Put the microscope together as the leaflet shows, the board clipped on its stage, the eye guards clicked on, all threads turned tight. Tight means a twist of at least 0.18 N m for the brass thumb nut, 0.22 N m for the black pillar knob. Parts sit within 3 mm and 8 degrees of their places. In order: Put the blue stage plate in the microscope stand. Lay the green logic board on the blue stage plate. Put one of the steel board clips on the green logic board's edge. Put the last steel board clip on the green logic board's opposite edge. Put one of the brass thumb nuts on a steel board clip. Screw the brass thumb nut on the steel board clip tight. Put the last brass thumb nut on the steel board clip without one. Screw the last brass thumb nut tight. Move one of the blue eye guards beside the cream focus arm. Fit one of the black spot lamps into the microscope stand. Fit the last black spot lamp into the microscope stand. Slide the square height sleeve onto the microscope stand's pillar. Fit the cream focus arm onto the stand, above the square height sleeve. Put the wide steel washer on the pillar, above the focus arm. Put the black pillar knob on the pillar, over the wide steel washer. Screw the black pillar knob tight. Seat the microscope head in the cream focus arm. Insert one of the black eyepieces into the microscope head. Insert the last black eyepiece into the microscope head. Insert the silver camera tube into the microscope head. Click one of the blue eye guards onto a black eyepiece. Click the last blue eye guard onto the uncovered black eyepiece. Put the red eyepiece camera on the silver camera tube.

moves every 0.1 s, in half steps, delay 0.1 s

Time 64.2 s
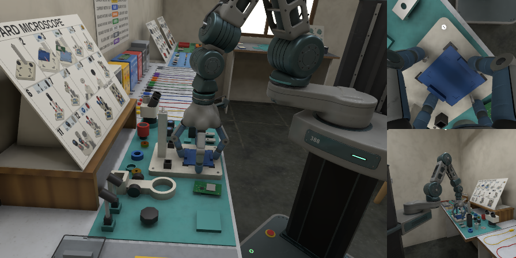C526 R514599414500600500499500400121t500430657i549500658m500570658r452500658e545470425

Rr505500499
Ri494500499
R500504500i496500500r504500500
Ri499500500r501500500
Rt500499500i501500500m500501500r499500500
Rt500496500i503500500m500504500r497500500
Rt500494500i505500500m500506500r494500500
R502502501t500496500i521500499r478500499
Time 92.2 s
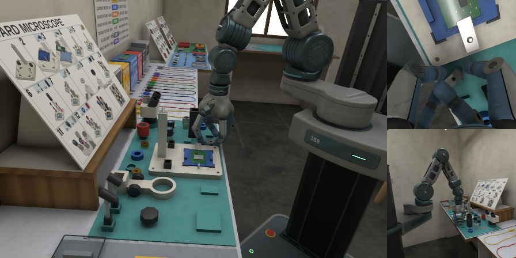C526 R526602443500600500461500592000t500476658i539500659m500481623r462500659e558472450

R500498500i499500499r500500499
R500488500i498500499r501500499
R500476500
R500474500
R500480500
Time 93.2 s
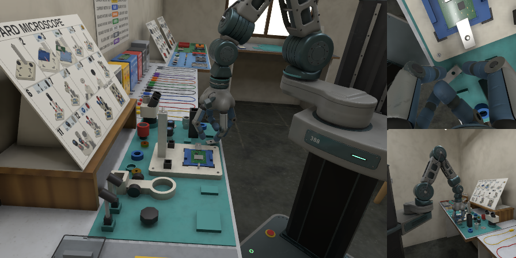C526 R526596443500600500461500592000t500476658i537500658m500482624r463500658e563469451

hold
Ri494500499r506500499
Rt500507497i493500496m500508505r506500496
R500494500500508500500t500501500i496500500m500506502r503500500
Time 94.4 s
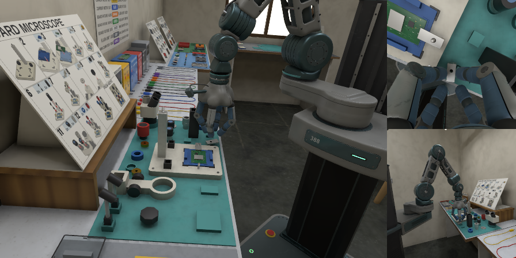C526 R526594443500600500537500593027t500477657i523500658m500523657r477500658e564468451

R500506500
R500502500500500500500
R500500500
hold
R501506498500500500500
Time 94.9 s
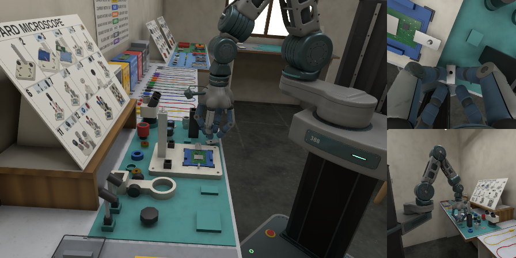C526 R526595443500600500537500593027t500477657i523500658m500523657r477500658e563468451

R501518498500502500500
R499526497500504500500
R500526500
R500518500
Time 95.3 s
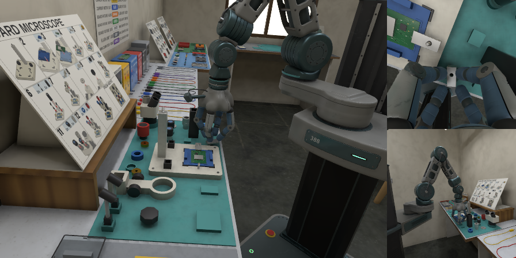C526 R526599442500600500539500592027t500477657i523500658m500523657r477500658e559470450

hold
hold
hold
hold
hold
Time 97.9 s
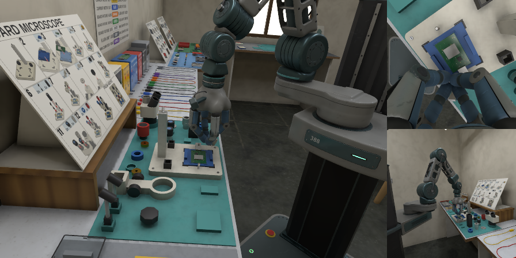C526 R518589417500600500463500593008t500486655i508500655m500513657r489500655e559469438

R479498421500434500500i500500502e477514456
R479504432500448500500t500502501i499500502m500496500r501500502
R484510451497466501500t500505500i496500501m500493499r504500501
R494514475497482501500t500506500i496500500m500492499r505500500
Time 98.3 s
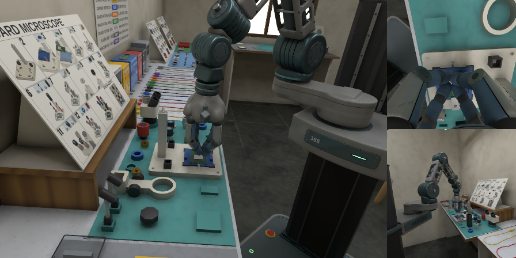C526 R514590402500600500429500571007t500487658i509500659m500513660r489500658e554471430

R498510492500494500500t500506499r506500499
R499504497t500504498i496500498m500494497r503500498
Rt500507496i491500495m500489494r508500496
Rt500507497i491500496
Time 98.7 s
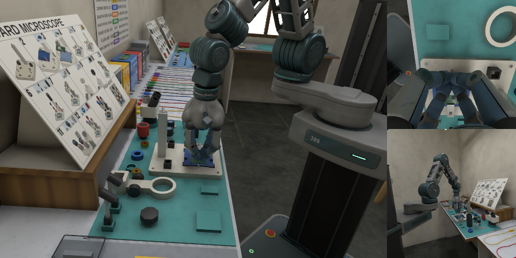C526 R514591401500600500428500570005t500488659i509500659m500512660r490500658e553472428

R502492508503508499500t500503498i496500497m500493496r505500498
R506484522505518499500t500496499i506500499m500503498r495500499
R511480541510536499500t500489499i514500499m500511498r487500499
R518482557516556500500t500488499i516500499m500512498r486500499
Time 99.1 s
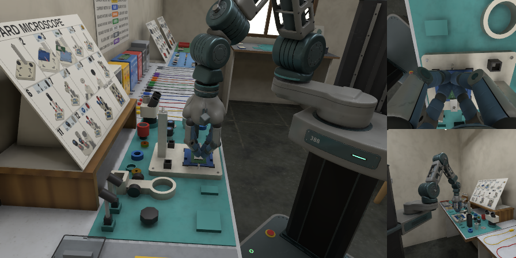C526 R515589406501600504439497579013t500483658i514500658m500515658r486500658e555471430

R518484564520568502500i511500500
R519488567521572503500
R520490569523572504500t500499500
R520492569524570507500t500501500
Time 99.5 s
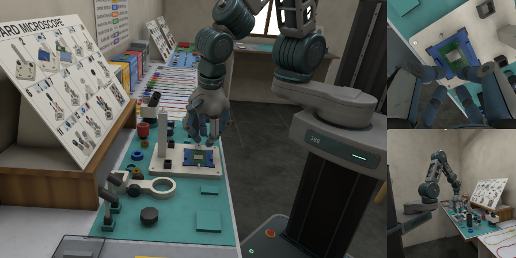C526 R519586420504598517486483598031t500475657i524500658m500525658r476500657e559468433

R518498564523560509500t500501500
R516506556518548508500
R510516538512530507500
R506522522
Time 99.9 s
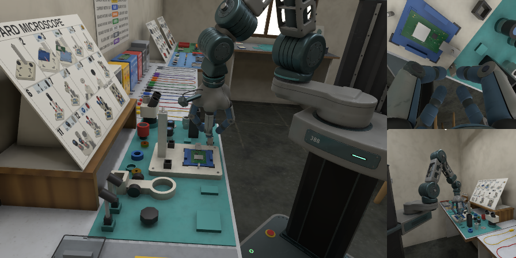C526 R523587432507596528522472593030t500476657i524500658m500525658r475500657e558468434

R501516505
R502506501
R500500500500500500500e502504504
R500500500e505506507
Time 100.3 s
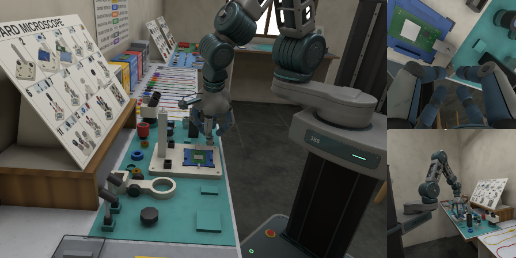C526 R523589433507596528523471593030t500476657i524500658m500525658r475500657e557469433

Re502504504
hold
Ri502500500m500496500r498500500
Rm500486496
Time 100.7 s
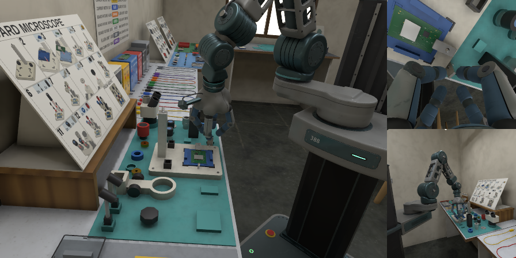C526 R523589433507596528523471593030t500476657i525500658m500524658r475500657e558470434

Rm500483492
Rm500483491
Rm500484490
Rm500485489
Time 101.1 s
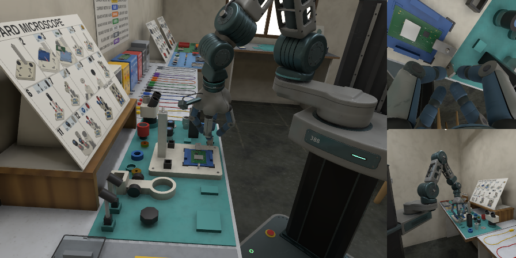C526 R523589433507596528523471593010t500476657i526500658m500505649r474500657e558470434

Rm500485488
Rm500486487
Rm500487487
Rm500490488
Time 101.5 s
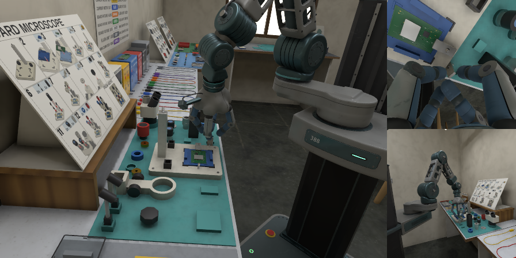C526 R523589433507596528523471593000t500476657i526500658m500487634r473500657e558470434

Rm500494490
Rm500496492
Rm500498493
Rm500499496
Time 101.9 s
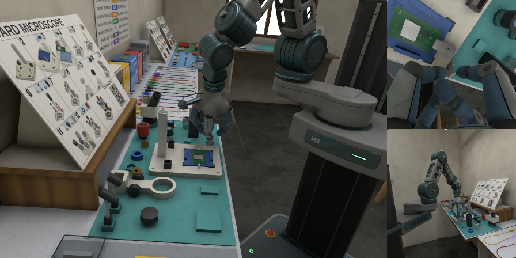C526 R523589433507596528523471593000t500476657i526500658m500481623r473500657e558470434

R501512503
R502528508
R503536511
R503534511
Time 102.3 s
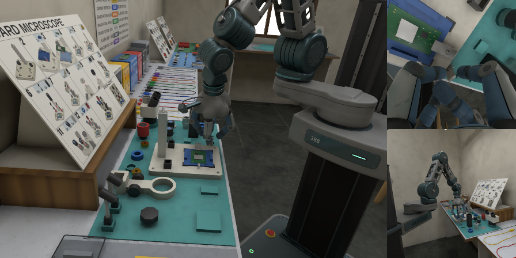C526 R523594435507596528523471593000t500476657i526500658m500480621r473500657e555472433

R503522506
hold
hold
Ri496500500r504500500
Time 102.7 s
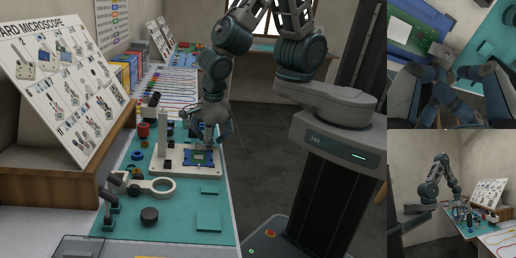C526 R524597435507596528523471593000t500476657i526500658m500480621r473500657e553473432

Ri495500501r505500501
hold
Ri495500500r505500500
Ri495500500r505500500
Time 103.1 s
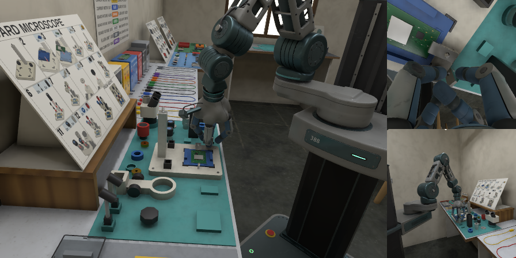C526 R524597435507596528523471593000t500476657i521500659m500480621r479500658e553473432

Ri495500500r505500500
Ri495500500r505500500
Ri494500499r505500500
Ri494500499r505500500
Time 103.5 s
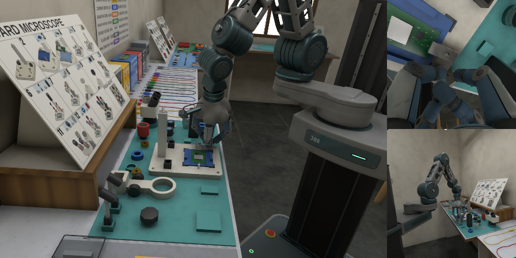C526 R524597435507596528523471593000t500476657i517500659m500480621r483500659e553473432

Ri493500498r505500500
Ri492500497r506500499
Ri490500496r508500498
R500498500i489500495r511500495
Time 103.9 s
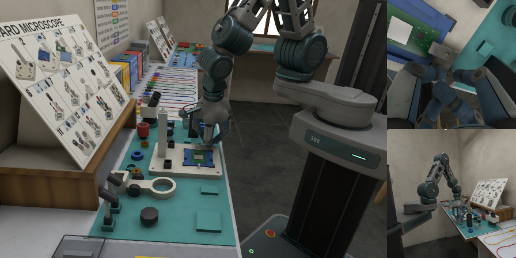C526 R524596435507596528523471593000t500476657i516500660m500480621r483500661e553473432

R498486496i488500495r512500495
R496472491501496498500
R498458480502480492500
R497452470505460487500
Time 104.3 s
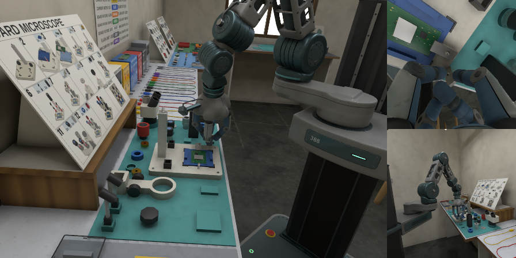C526 R523591433507595529517470594000t500476657i516500660m500480621r483500661e556470432

R496458459509438480500
R496472451511424474500
R496486444511418469500
R497496445513418466500
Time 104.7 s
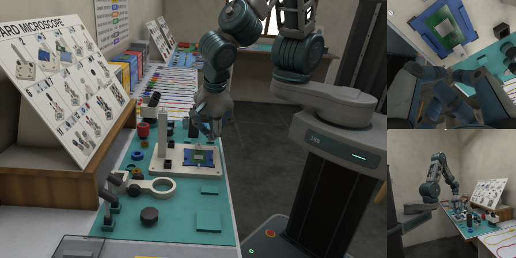C526 R522584424506592539463466586000t500476657i516500660m500480621r483500661e556470424

R497502445514420464500
R499506446513422461500
R500508449513422459500
R499510451514424457500
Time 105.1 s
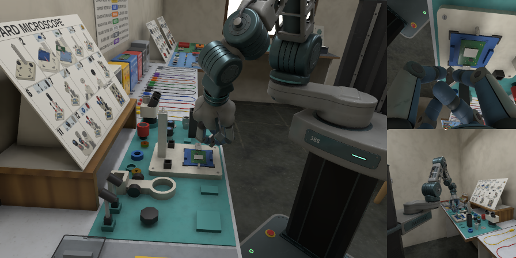C526 R522585413505586550414478546000t500476657i516500660m500480621r483500661e553474408

R499512451513426454500
R499512451514426453500e490538427
R499512451513428450500
R499512451514430448500
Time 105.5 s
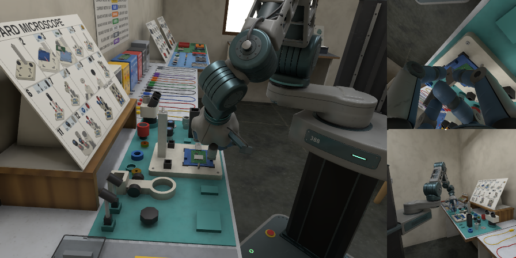C526 R522587403504579561401510494000t500476657i516500660m500480621r483500661e550481393

R499514451513430445500
R500514449514432444500
R500514449515434442500
R498516448516436440500
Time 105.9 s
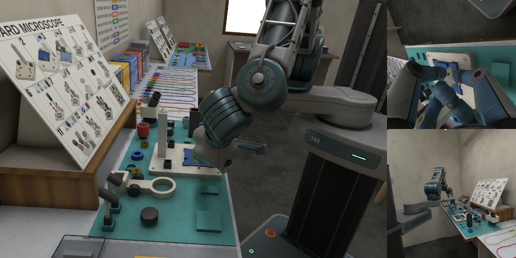C526 R521590392503571570428550452000t500476657i516500660m500480621r483500661e549489375

R498518448516440437500
R501520447516442437500
R500520452514448444500
R501522459512458451500
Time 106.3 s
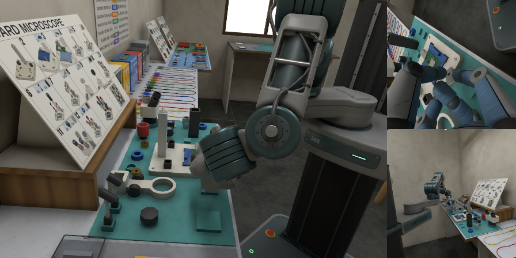C526 R521594381502562578480577439000t500476657i516500660m500480621r483500661e549500357

R499524474507474469500
R498526487504488486500
R499516497
R500506500
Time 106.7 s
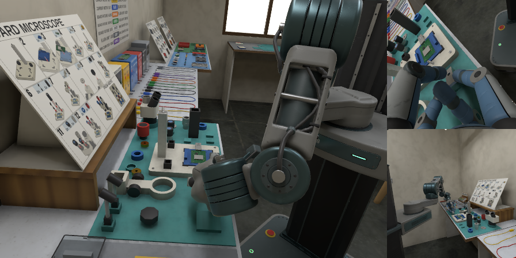C526 R521598378501559581500581441000t500476657i516500660m500480621r483500661e550507350

hold
hold
R500504500504498500500
R500508500508496502500
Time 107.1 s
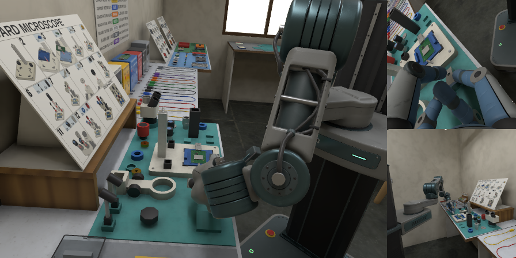C526 R521599378500557582500582443000t500476657i516500660m500480621r483500661e550508350

R499510497510496503500
R500508500511498502500
R502510501
R502512501503498502500
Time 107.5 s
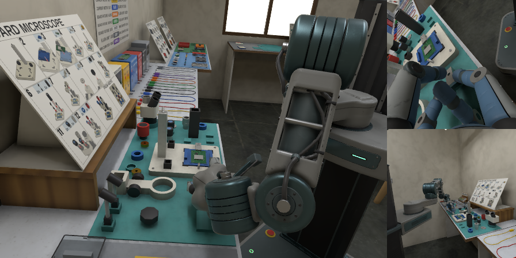C526 R521601378499553585500585447000t500476657i516500660m500479620r483500661e551514345

R500510500502498501500i495500497
Ri493500496m500503503
Ri492500496m500505506
Ri488500495m500505506
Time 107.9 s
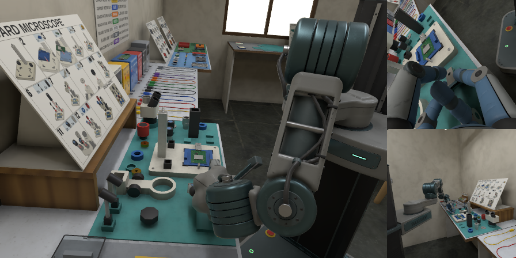C526 R521601377498554584499584446000t500476657i517500660m500477618r485500660e551514345

Ri502500499r495500500
Ri505500500m500505505
Rm500505504r495500500
R501506503i506500500m500505503r495500500
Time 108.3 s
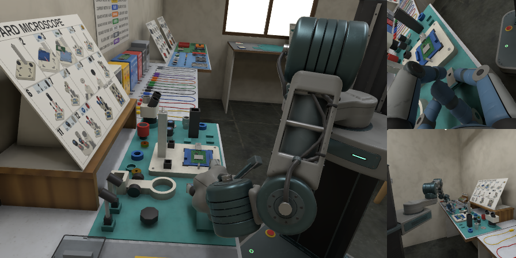C526 R521601377498554584499584446000t500476657i521500660m500477618r480500660e551514346

Ri504500500r495500500
Ri502500501
Rm500505505r499500500
Rm500506507
Rm500506509
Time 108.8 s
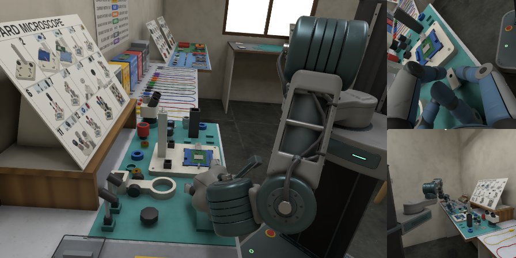C526 R521601378498554584499584446000t500476657i524500661m500478618r476500660e551514346

Rm500506509
Rm500506509
Rm500506507
Rm500505505
R501502503m500505502
R501488503m500505501
R502474501
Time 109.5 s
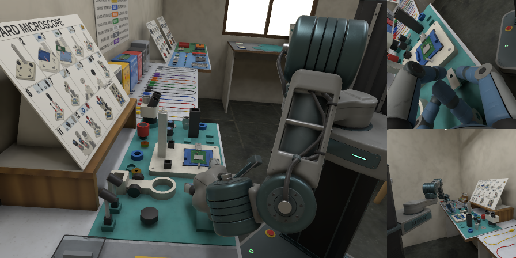C526 R521600378498554584500584446000t500476657i524500661m500481622r476500660e551513346

R502470501i500500499m500502500
R502474501i502500499m500498499r499500499
Ri504500499r496500499
R502496501
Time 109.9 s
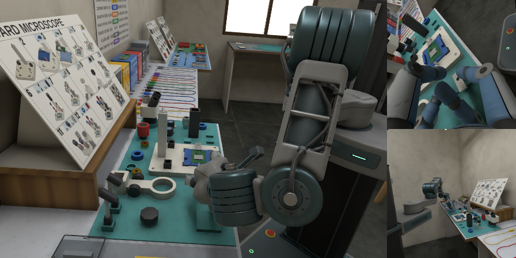C526 R521595378498553585500585447000t500476657i526500660m500481621r475500659e552510346

Ri502500499r498500499
Ri500500498r500500498
R500500500498500499500t500501500i496500498m500522525r504500498
R499494502488496493500m500539534
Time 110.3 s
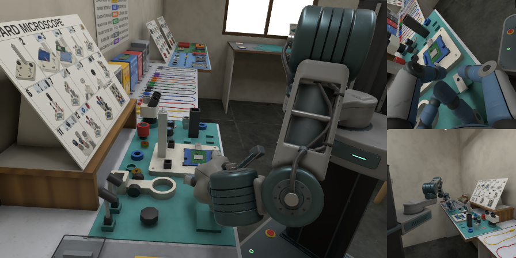C526 R521595378498553585500585447000t500476657i526500658m500484626r474500658e552510346

R498488503479490485500
R499488506472486481500m500526516e495426576
R499490506467484481500i499500500e494426589
R500492507465482480500
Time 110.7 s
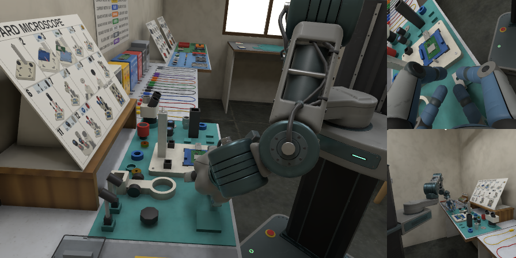C526 R521593378497568574515573433025t500477657i524500657m500521656r477500657e551496360

R500492507464482479500
R500494507463480481500
R500496507463480483500
R499496509462478485500
